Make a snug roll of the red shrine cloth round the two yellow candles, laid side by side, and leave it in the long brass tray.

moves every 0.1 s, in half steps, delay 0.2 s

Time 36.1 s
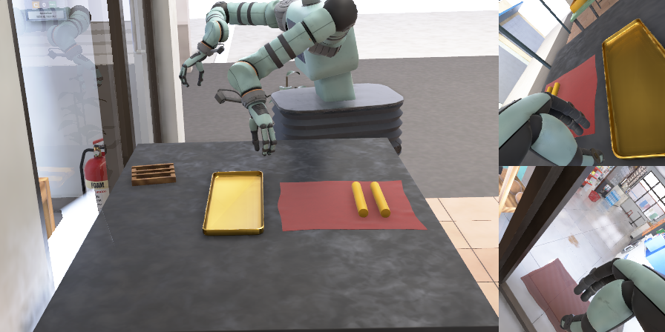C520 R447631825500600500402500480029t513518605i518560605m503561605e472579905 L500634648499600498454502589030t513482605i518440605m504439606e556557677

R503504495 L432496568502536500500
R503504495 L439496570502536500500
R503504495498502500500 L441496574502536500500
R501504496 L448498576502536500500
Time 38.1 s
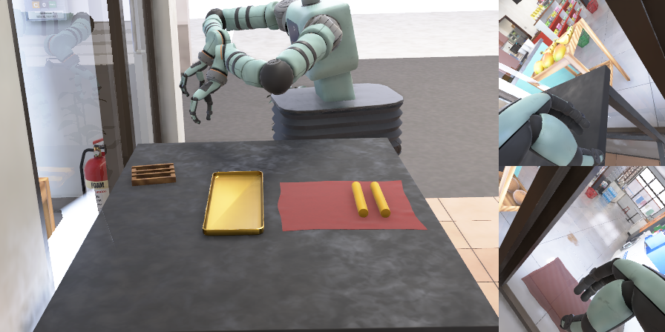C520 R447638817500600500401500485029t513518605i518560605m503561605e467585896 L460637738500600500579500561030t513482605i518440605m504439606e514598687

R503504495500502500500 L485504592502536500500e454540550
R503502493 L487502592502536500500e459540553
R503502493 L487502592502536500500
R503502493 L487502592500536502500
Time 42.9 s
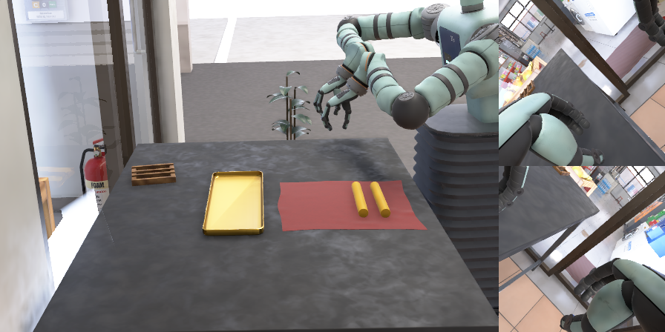C520 R561640746500600500400500498029t513518605i518560605m503561605e589587821 L562640706500600500600500502030t513482605i518440605m504439606e599610634

B488569495
L502498499 B488570495
B488571495
B487571495
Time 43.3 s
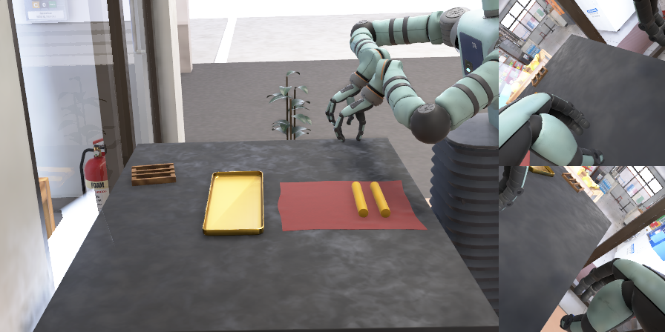C520 R567640717500600500400500499029t513518605i518560605m503561605e596587792 L568640677500600500600500501030t513482605i518440605m504439606e603610605

B487571495
B488570495
B488569496
B488567496
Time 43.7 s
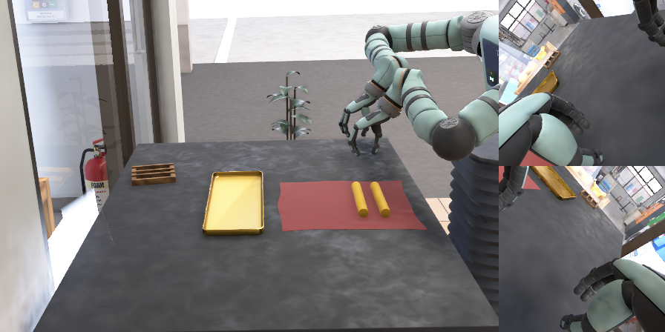C520 R574640687500600500400500501029t513518605i518560605m503561605e603587762 L574640648500600500600500499030t513482605i518440605m504439606e607610575

B488564495
B489561496
B490558496
B491555496
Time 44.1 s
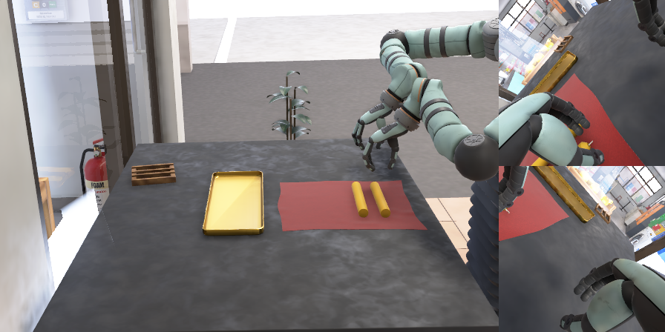C520 R579640660500600500400500502029t513518605i518560605m503561605e609587734 L578640620500600500600500498030t513482605i518440605m504439606e611610547

B491551496
B492546497
B492541497
B493536498
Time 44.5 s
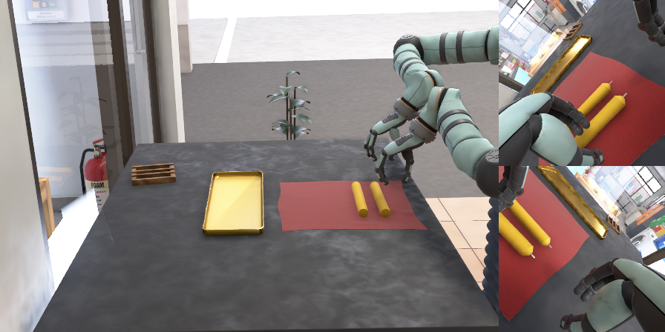C520 R582640638500600500400500503029t513518605i518560605m503561605e614587712 L581640598500600500600500497030t513482605i518440605m504439606e613610525

B494531498
B496525498
B497519499
B498514499
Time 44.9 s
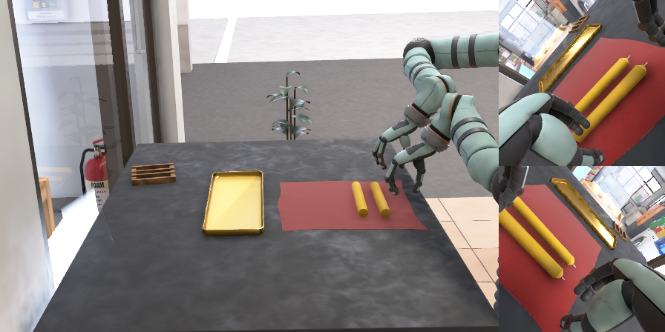C520 R585640625500600500400500504029t513518605i518560605m503561605e617587699 L583640585500600500600500496030t513482605i518440605m504439606e615610512

B498508499
hold
hold
hold
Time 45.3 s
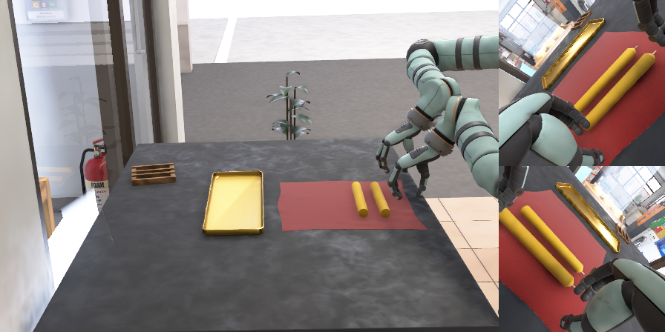C520 R585640621500600500400500504029t513518605i518560605m503561605e618587695 L584640581500600500600500496030t513482605i518440605m504439606e615610508

hold
hold
hold
hold
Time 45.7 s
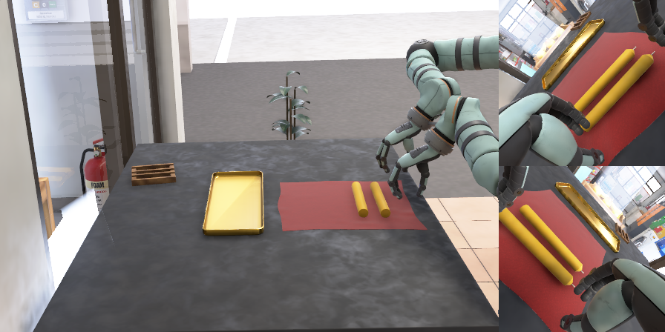C520 R585640622500600500400500504029t513518605i518560605m503561605e618587695 L584640582500600500600500496030t513482605i518440605m504439606e615610508

hold
E496500
E479502
E452504
E419507
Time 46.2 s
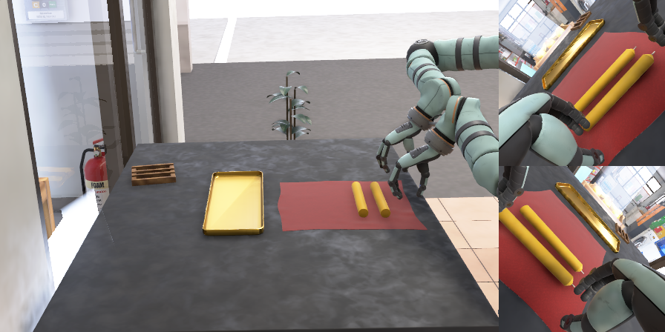C520 R585640622500600500400500504029t513518605i518560605m503561605e618587695 L584640582500600500600500496030t513482605i518440605m504439606e615610508

E390510
E367512
E352513
E347514
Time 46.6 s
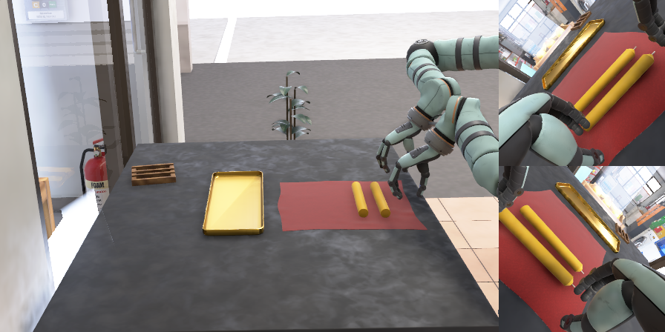C520 R585640622500600500400500504029t513518605i518560605m503561605e618587695 L584640582500600500600500496030t513482605i518440605m504439606e615610508

E352513
E367512
E390510
E421507
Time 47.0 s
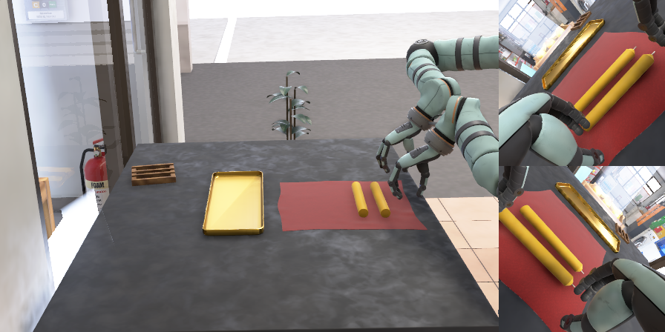C520 R585640622500600500400500504029t513518605i518560605m503561605e618587695 L584640582500600500600500496030t513482605i518440605m504439606e615610508

E454504
hold
hold
hold
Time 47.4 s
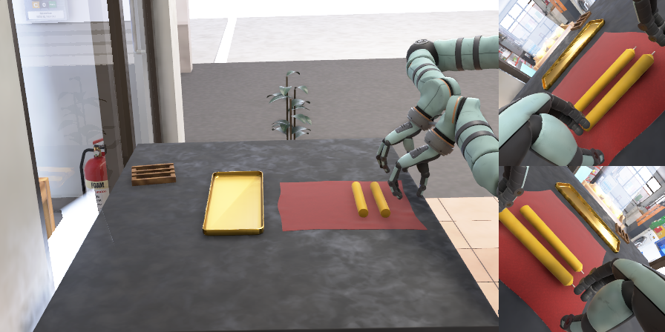C520 R585640622500600500400500504029t513518605i518560605m503561605e618587695 L584640582500600500600500496030t513482605i518440605m504439606e615610508

hold
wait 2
R501514494 L501514494
R499532488 L499532486
R501536485 L497538484
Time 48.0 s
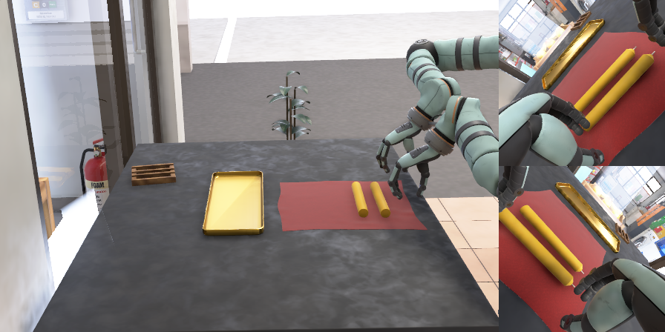C520 R585641622500600500400500504029t513518605i518560605m503561605e617588694 L584640582500600500600500496030t513482605i518440605m504439606e616611507

R499534488 L497534488
R501528494 L501528494
R502520498 L502520498
R504510499 L502510500
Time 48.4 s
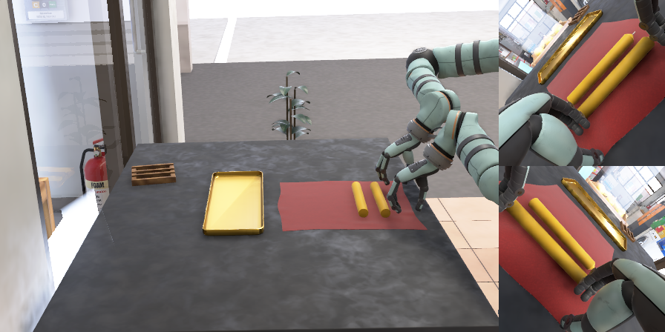C520 R584649619500600500400500504029t513518605i518560605m503561605e617594692 L583649579500600500600500496030t513482605i518440605m504439606e620615505

hold
hold
hold
Rt500506500i500496500m500495500 Lt500493500i500505500m500505500
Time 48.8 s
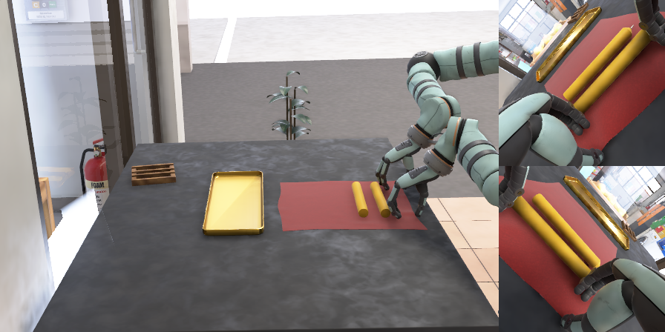C520 R585651619500600500400500504029t512519605i518561605m503561605e617595691 L583650579500600500600500496030t513482605i518440605m504439605e620615505

hold
Ri500495500 Li500505500m500505500
Rt501506500i500495500m500495500 Lt500492499i500505500m500505500
Rt501506500i500495500m500495500 Lt500492499i500505500m500505500
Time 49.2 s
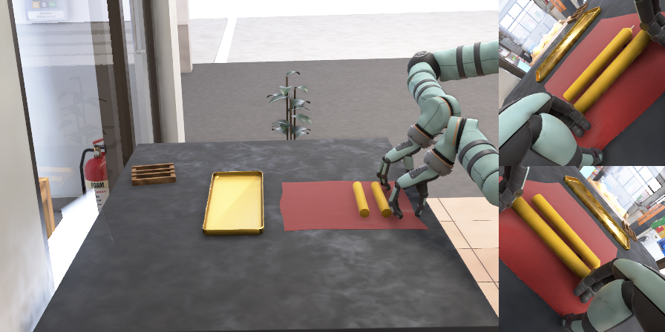C520 R585650619500600500400500504023t512521605i518557605m504557605e617595691 L583650579500600500600500496024t513480605i518444605m504443605e620616505

Rt501507499i500495500m500495500 Lt500492499i500505500m500505500
Rt501508499i500495500m500495500 Lt500493500i500505500m500505500
Rt501509499i500495500m500495500 Lt500494500i500505500m500505500
Ri500495500m500495500 Lt500494500i500505500m500505500
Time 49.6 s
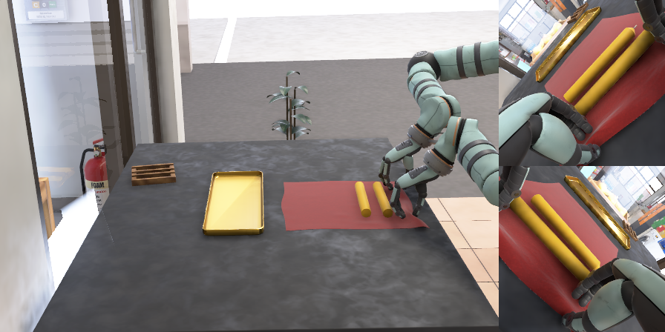C520 R585650619500600500400500504015t512524605i518552605m504551605e617595691 L583650579500600500600500496013t512475605i518449605m504449605e620615505

Rt500506500i500495500m500495500 Lt500492499i500506500m500505500
Rt500505500i500495500m500495500 L500506500t500491499i500506500m500505500
Rt500505500i500495500m500495500 Lt500490499i500506499m500505500
Rt500506500i500494500m500495500 Lt501491499i500507498m500506500
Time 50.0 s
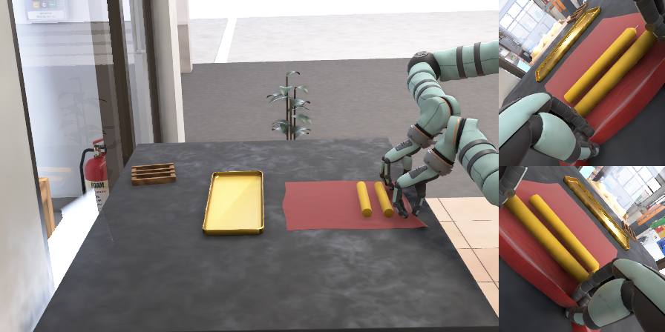C520 R585650619500600500400500504003t513530605i518546606m504545605e617595691 L583650579500600500600500496004t512472606i518455606m504455606e620615505

Rt500507500i500494499m500495500 Lt501491499m500506500
Rt500508499i500494498m500495500 Lt501491498i499504499m500502499
Ri500496499m500498499 Lt501484495i498508497m500504497
Rt501513496i499492497m500496498 Lt502477492i498512495m500506496
